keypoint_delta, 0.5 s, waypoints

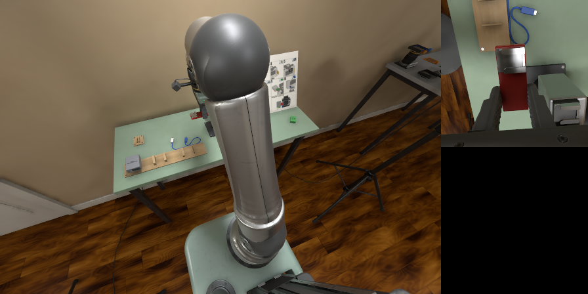R -72 476 530, 0 100 0, -35 0 94, 29. Base. Camera 665, 0 81 59, 100 0 0

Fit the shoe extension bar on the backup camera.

R510478532490500527510500473 B500500500
